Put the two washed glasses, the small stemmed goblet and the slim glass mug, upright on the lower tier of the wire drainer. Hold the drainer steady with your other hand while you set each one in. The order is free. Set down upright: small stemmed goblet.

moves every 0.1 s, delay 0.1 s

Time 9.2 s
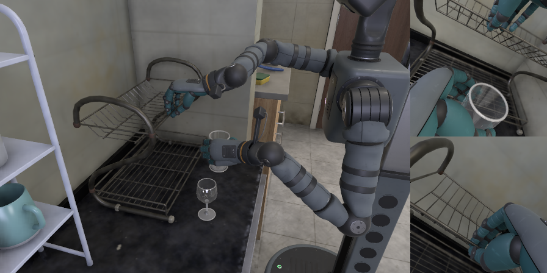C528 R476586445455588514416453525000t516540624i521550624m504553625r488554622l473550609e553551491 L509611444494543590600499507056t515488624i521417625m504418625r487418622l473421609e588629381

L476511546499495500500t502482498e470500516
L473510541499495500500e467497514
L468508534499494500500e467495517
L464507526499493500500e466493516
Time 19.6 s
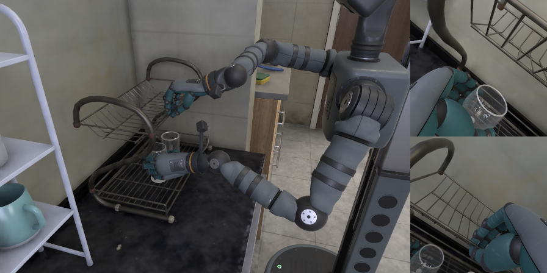C528 R476586444455588514416453525000t515540623i521550624m504553625r487554621l473550609e553551491 L463622440455534582588500548054t514488624i521419625m504419626r488426622l472425609e563621378

L495518504
L499512502
L501507501
L502504500
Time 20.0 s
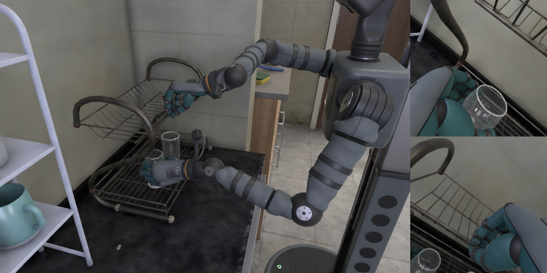C528 R476586444455588514416453525000t515540623i521550624m504553625r487554621l473550609e553551491 L461628441455534582588500548054t514488624i521419625m504419626r488426622l472425609e563622381

L502502500
Ri499495498m501498500r501496498
L501501500499499500500
hold
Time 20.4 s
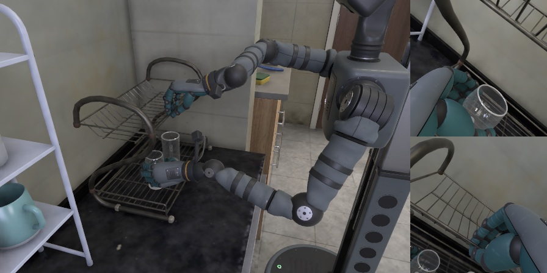C528 R476586445455588514416453525000t515540623i520550624m504553626r487554621l473550609e553551491 L461629441454534582587501549054t515488624i521419625m504419626r488426622l472425609e563622381

L501500500500500500500
hold
hold
Lt500487499i499508499m501505499
